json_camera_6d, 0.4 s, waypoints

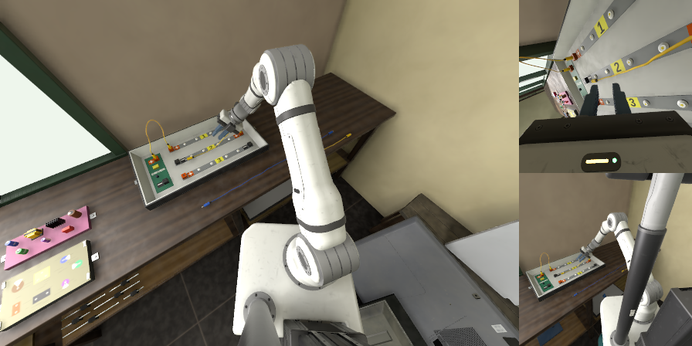R -198 -178 816, -72 48 50, 68 35 64, 23. Camera 686, 0 -53 -85
{"arm": {"position": [-0.198, -0.178, 0.816], "rotation": [-0.138, -0.803, 0.580, 0.681, 0.348, 0.644], "gripper": 0.023}}

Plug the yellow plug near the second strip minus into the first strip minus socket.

{"arm": {"position": [-0.238, -0.160, 0.804], "rotation": [0.102, -0.537, 0.838, 0.687, 0.647, 0.331], "gripper": 0.023}}
